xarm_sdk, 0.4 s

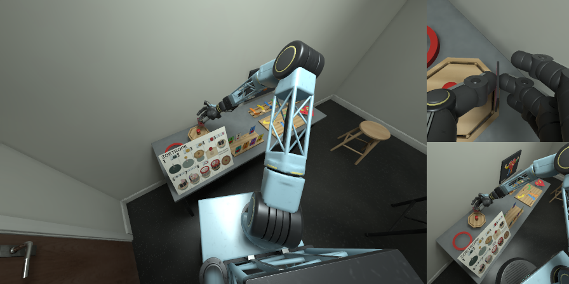R 801 175 154, 26 70 -66, 93 -36 -1, 0, tips 0 -12 175, 30 24 178, 0 9 177, -30 24 178. Camera 13 193 917, 59 -8 -81, -14 -99 0
arm.set_servo_cartesian([801.0, 175.0, 154.1, -179.2, -48.5, 68.4])
arm.set_gripper_position(0)
arm.move_thumb(0.0, -11.6, 175.3)
arm.move_index(30.3, 24.3, 178.1)
arm.move_middle(0.0, 8.9, 176.5)
arm.move_ring(-30.3, 24.3, 178.0)

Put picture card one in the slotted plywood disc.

arm.set_servo_cartesian([797.4, 180.5, 153.7, -178.7, -47.9, 67.0])
arm.move_thumb(0.0, 0.4, 169.8)
arm.move_index(30.3, 24.6, 178.2)
arm.move_middle(0.0, -7.3, 168.6)
arm.move_ring(-30.3, 24.6, 178.1)
